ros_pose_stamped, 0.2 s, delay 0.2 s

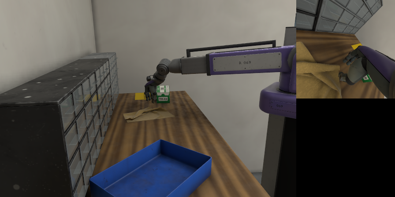R 178 -680 58, -1 -4 -100, -26 -96 4, 34, tips 15 23 122, 21 72 123, 4 72 123, -12 73 119, -28 74 108. Camera 1093 163 423, -70 -66 -28, -68 73 -3
pose: {position: {x: 0.1777, y: -0.6798, z: 0.0582}, orientation: {x: 0.991, y: -0.133, z: -0.001, w: 0.018}}
gripper: {position: 0.0343}
thumb: {thumb_x: 0.0149, thumb_y: 0.0227, thumb_z: 0.1217}
index: {index_x: 0.0214, index_y: 0.0718, index_z: 0.1227}
middle: {middle_x: 0.0037, middle_y: 0.0721, middle_z: 0.1229}
ring: {ring_x: -0.0124, ring_y: 0.0726, ring_z: 0.1193}
little: {little_x: -0.0280, little_y: 0.0743, little_z: 0.1077}

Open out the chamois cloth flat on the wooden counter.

pose: {position: {x: 0.1832, y: -0.6916, z: 0.0505}, orientation: {x: 0.999, y: 0.031, z: 0.000, w: 0.021}}
gripper: {position: 0.0342}
thumb: {thumb_x: 0.0153, thumb_y: 0.0232, thumb_z: 0.1212}
middle: {middle_x: 0.0038, middle_y: 0.0721, middle_z: 0.1223}
ring: {ring_x: -0.0126, ring_y: 0.0731, ring_z: 0.1192}
little: {little_x: -0.0280, little_y: 0.0744, little_z: 0.1072}
